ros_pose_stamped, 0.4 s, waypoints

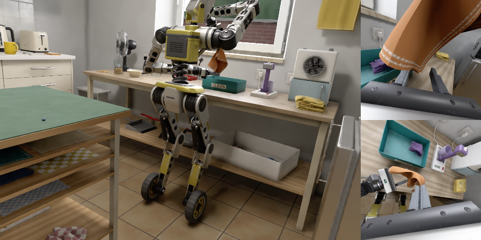R 345 -27 1130, 41 -29 -86, 42 -78 46, 2. L 393 -24 918, 51 -86 -6, -86 -51 0, 47. Base. Camera -1403 -869 1121, 81 51 -28, 55 -83 8
right_pose: {position: {x: 0.3452, y: -0.0274, z: 1.1297}, orientation: {x: 0.930, y: 0.259, z: 0.163, w: 0.203}}
right_gripper: {position: 0.0019}
left_pose: {position: {x: 0.3926, y: -0.0237, z: 0.9176}, orientation: {x: 0.634, y: -0.358, z: 0.596, w: 0.339}}
left_gripper: {position: 0.0470}
base: {forward: 0.0000, left: 0.0000, turn_left: 0.000}

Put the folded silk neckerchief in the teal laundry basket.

right_pose: {position: {x: 0.3452, y: -0.0274, z: 1.1298}, orientation: {x: 0.930, y: 0.259, z: 0.163, w: 0.203}}
right_gripper: {position: 0.0000}
left_pose: {position: {x: 0.4003, y: -0.0348, z: 0.9163}, orientation: {x: 0.632, y: -0.358, z: 0.598, w: 0.339}}
